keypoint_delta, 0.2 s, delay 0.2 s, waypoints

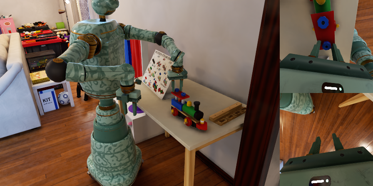R -81 530 909, 1 100 1, 92 0 -39, 39. L 196 551 1196, 0 100 0, -99 0 -11, 37. Base. Camera 711, -3 43 90, 100 6 0

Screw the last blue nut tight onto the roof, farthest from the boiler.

R500500500 L500500500508500477491500525 B500500500
